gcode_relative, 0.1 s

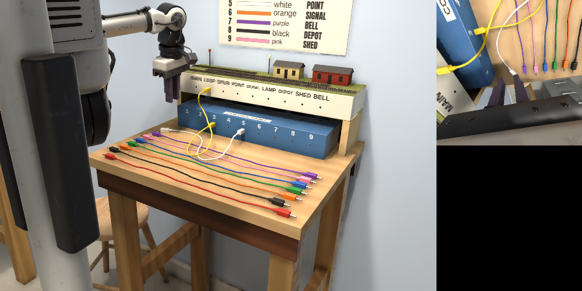R 761 245 118, 8 9 -99, -100 -2 -8, 20. Base. Camera -59 -447 407, 77 50 -38, 55 -84 1

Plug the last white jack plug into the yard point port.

G91 G1 X0.8 Y8.2 Z-5.2 A-1.0 B0.5 C4.1 S19.8
